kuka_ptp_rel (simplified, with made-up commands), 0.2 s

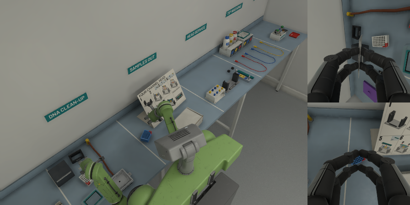R joints 10 -14 87 77 67 -148 141, 546 -249 249, 60 1 -80, 5 -100 3, 0, tips 18 -5 146, 18 8 146, -18 5 146, -18 -8 146. L joints 12 -21 85 86 62 -135 43, 542 250 260, 71 -4 -71, -71 4 -71, 0, tips 19 6 145, 18 -5 145, -18 -5 145, -18 5 145. Torso joints 680. Base. Camera -251 403 1429, 53 -47 -71, -69 -72 -5

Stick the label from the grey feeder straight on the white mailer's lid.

R: PTP_REL {A1 0.42, A2 -0.25, A3 0.14, A4 0.14, A5 0.37, A6 -0.01, A7 -0.12}
L: PTP_REL {A1 -0.35, A2 -0.26, A3 0.22, A4 0.26, A5 -0.17, A6 -0.20, A7 0.27}
SET_base({forward -5.1, left -12.4, turn_left 0.18})
